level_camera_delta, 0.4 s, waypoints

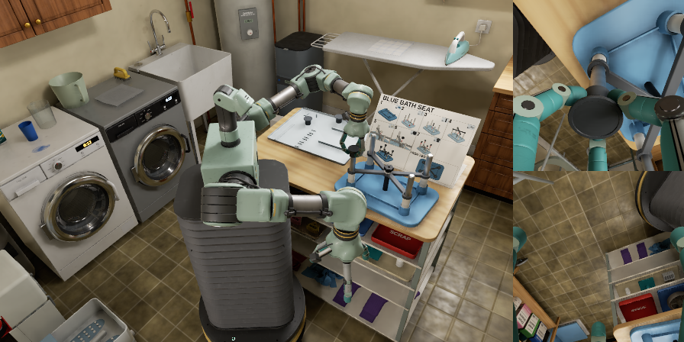R 151 841 598, 0 100 0, 1 0 100, 142, tips 0 -82 147, 71 41 147, -71 41 147. L 309 902 1194, -2 100 -2, 65 3 76, 24, tips 0 18 144, 19 -10 145, -17 -11 145. Base. Camera 1952, -6 63 78, 100 9 0

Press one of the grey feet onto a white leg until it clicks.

R500500500 L499483500500500500511t500507500i506497500m494497500 B500500500
